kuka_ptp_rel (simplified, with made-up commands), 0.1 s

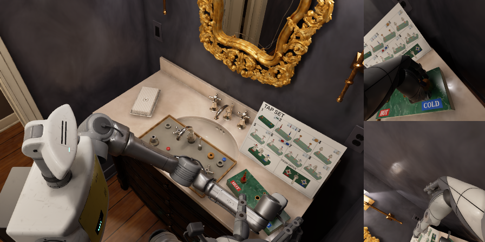R joints 60 33 -2 139 36 -101 122, 584 -150 687, 50 86 -13, 86 -51 -3, 104, tips 9 -10 133, 25 112 135, 7 113 135, -11 113 131. L joints 53 7 -42 51 4 -86 89, 794 127 73, 0 0 -100, -68 -74 0, 31, tips 14 -25 134, 25 -73 135, 7 -73 136, -11 -44 71. Torso joints 920. Base. Camera 401 -435 1288, -1 67 -74, 100 0 -1

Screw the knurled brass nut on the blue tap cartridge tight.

R: PTP_REL {A1 -0.19, A2 0.05, A3 0.23, A4 -0.04, A5 0.13, A6 0.14, A7 -0.14}
L: PTP_REL {A1 -1.62, A2 3.00, A3 -0.66, A4 4.39, A5 3.00, A6 5.43, A7 -9.71}
L: GRIP(13.9)
L: SET_thumb({thumb_x 1.0, thumb_y -4.0, thumb_z -1.0})
L: SET_index({index_x 0.1, index_y 1.4, index_z -0.6})
L: SET_middle({middle_x 0.7, middle_y 1.4, middle_z -0.8})
L: SET_ring({ring_x 0.0, ring_y 0.0, ring_z -2.0})
